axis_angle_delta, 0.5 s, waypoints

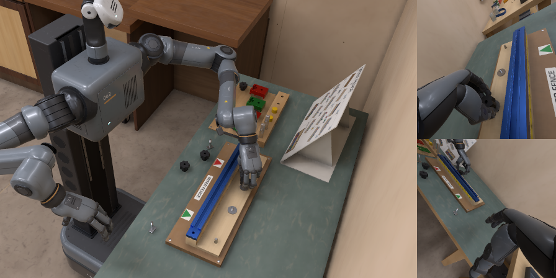R 338 -420 182, 0 0 -100, 91 42 0, 96, tips 17 -13 122, 29 106 123, 6 107 125, -18 107 121. L 594 60 55, 1 0 -100, -71 70 -1, 27, tips 17 -23 123, 25 -67 125, 6 -67 125, -14 -43 56. Camera 907 -858 1179, -32 64 -70, 86 50 6

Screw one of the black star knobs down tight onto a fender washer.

right position: 0.0 0.0 0.0; rotation: -0.01 -0.14 0.99 0.1; thumb: 0.0 0.0 0.0; index: 0.0 0.0 0.0; middle: 0.0 0.0 0.0; ring: 0.0 0.0 0.0
left position: 0.0 0.1 -0.5; rotation: -0.02 0.08 -1.00 6.1; gripper: 1.2; thumb: 0.2 -2.0 -0.5; index: -0.1 0.8 -0.2; middle: 0.0 1.0 -0.4; ring: 0.0 0.0 0.0
